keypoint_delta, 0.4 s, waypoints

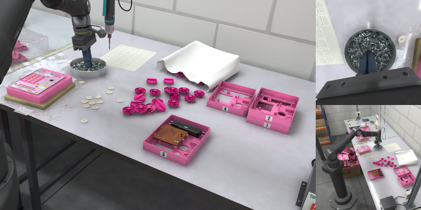R -231 582 1288, 14 99 -3, -25 0 -97, 3. Camera 1364, 4 50 86, 100 -8 0

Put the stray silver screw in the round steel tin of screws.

R500500500503500512497500488
